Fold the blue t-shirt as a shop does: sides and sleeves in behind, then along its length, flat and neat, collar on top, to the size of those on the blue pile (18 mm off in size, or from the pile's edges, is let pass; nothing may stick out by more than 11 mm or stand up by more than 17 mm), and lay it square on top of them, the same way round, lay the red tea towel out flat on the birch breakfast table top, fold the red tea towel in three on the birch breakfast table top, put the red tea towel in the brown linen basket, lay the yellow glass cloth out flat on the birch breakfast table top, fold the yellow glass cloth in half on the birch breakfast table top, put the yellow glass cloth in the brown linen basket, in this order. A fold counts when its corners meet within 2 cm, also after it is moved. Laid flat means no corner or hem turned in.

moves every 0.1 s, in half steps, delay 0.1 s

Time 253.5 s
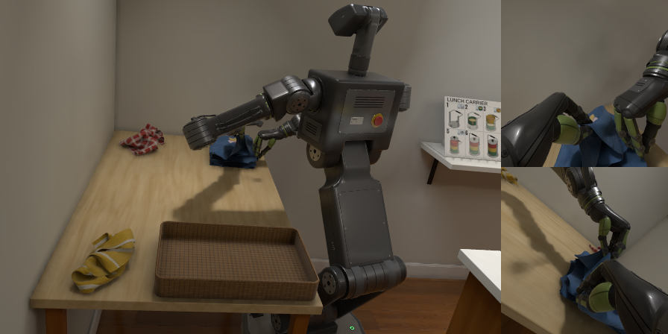C523 R533672697466594494408465484000t515537626i521551626m504551627r487548622l472549610e638601720 L514653699522579557513556418000t517460625i522448626m508451627r487453621l472451610e479619581

hold
hold
R502496498501502504500
R502492498499502506500
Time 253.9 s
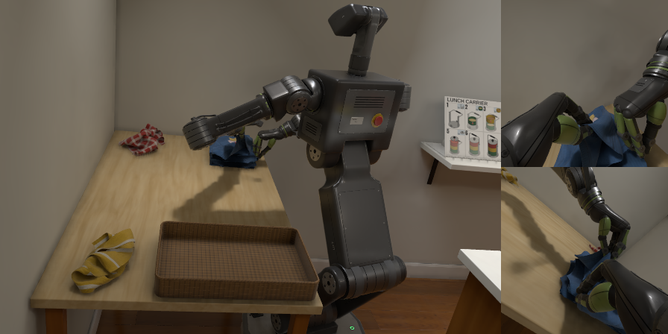C523 R533672697466594494408465484000t516537626i522550626m509551627r487548622l472549610e638601720 L514653699522579557513556418000t517460625i522448626m508451627r487453621l472451610e479619581

R502490498497502510500
R498490498498502514500
R495492497498502516500
R493494497498502516500
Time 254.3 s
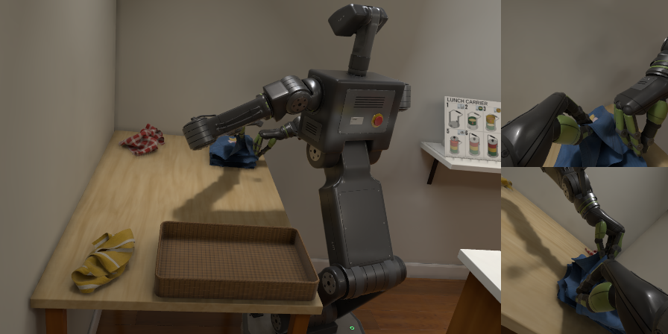C523 R532670697458590494411457486000t516537626i522550626m509551627r487548622l472549610e642607718 L514653699522579557513556418000t517460625i522448626m508451627r487453621l472451610e479619581

R492496497498502516500
R490496497498502516500
R488496498498502516500
R483498496496502517500
